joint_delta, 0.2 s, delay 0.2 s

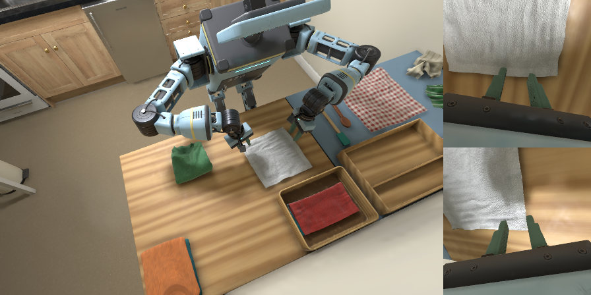R joints 126 52 -93 124 93 -72 65, 447 -155 869, 8 28 -96, 13 -96 -26, 32. L joints 125 34 -92 111 91 -77 -20, 481 80 865, 6 -20 -98, -99 12 -9, 37. Torso joints 327. Base. Camera 847 -376 1704, -45 13 -88, 36 93 -5

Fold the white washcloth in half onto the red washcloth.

R508457507443518453332500 L484467498408522486488507 B500500500
